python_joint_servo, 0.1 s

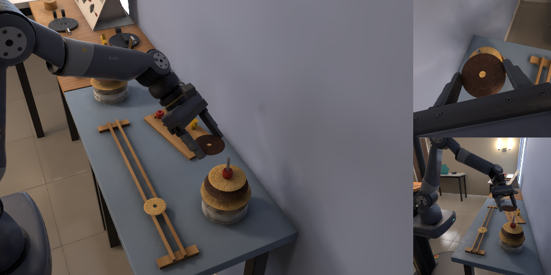R joints -12 30 85 -52 57 -85, 588 -35 1081, 40 -59 -70, -83 -56 -1, 74. Torso joints 527. Base. Camera 240 -704 1745, 35 68 -65, 90 -43 3
arm.servo_j([-0.215, 0.531, 1.488, -0.901, 0.995, -1.479])
arm.gripper.move(0.074)
torso.move(0.527)
base.move(0.000, 0.000, 0.000)

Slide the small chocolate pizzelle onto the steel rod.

arm.servo_j([-0.178, 0.546, 1.462, -0.898, 0.975, -1.513])
arm.gripper.move(0.072)
